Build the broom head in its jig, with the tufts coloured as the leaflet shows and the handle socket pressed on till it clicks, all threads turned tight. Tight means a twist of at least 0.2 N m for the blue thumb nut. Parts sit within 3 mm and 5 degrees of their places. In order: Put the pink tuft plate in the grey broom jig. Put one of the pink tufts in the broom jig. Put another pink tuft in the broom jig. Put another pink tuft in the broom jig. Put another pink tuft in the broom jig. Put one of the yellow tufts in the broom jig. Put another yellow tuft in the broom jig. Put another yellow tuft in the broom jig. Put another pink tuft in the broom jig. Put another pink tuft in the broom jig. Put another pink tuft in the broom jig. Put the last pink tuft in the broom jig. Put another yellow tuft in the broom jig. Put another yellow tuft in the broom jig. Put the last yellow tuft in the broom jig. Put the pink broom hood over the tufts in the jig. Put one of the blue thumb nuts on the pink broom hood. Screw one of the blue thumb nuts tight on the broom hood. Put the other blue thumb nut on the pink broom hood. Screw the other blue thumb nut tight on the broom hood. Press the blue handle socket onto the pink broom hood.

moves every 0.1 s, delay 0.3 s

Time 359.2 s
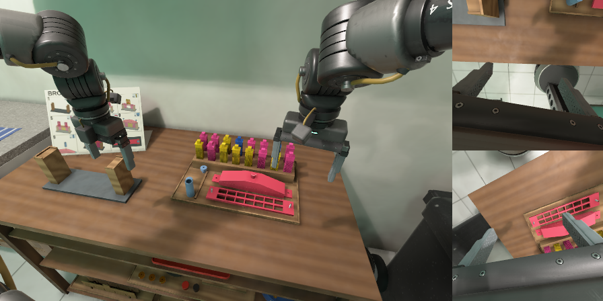C537 R541581339500600500408500538110e563491276 L425590358500600500592500462110e385504313 E522537

hold
R500498500 L500498500
R500494500e500494500 L500494500e500494500
R500489500e500488500 L500489499e500488500
R500484499e500483500 L501484499e500483500
R500479499e500481500 L500479499e500481500
R500474500e500477498 L500474500e500477499
R501473500e500476498 L500473500e501476499
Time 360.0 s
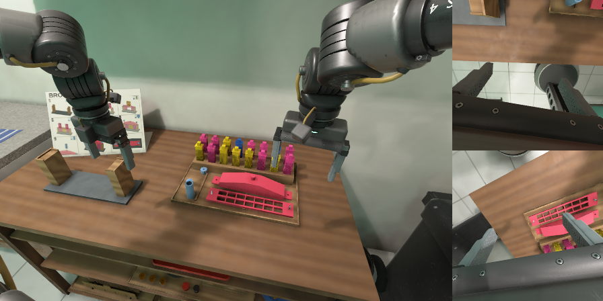C537 R541581339500600500408500538110e563491276 L425590358500600500592500462110e385505313 E522537

R501476499e500478499 L500476500e501477500
R500480499e500480500 L501479500e500480500
R500481500e500480501 L501481500e500480501
R500479501e500479500 L500479500e500478500
R500479500e500479500 L499479500e500479500
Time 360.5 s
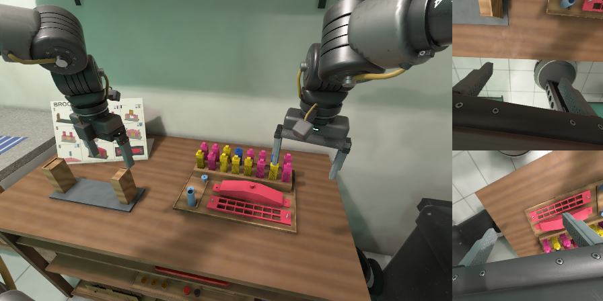C537 R542579339500600500408500538110e563491275 L425588358500600500592500462110e386504313 E522537

R500479499e500479500 L500479499e500480500
R500478499e500478500 L500479499e500479500
R500478500e500478500 L500478500e500478500
R500478500e500478500 L501478500e500478500
R501479500e500479500 L501479500e500479500
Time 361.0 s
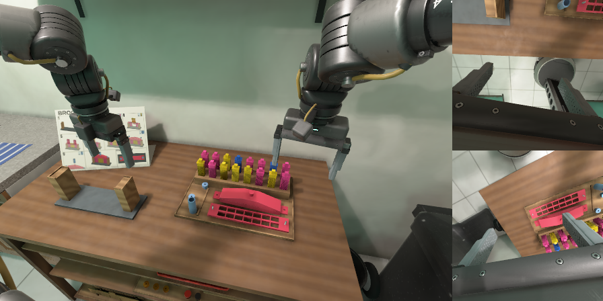C537 R541580339500600500408500538110e563491275 L425588358500600500592500462110e386504312 E522537

R501480500e500480500 L500480500e500480500
R500480500e500480500 L500480500e500480500
R500480500e500480500 L500480500e500480500
R500480499e500480500 L500480499e500480500
R500480499e500480500 L500480499e500480500
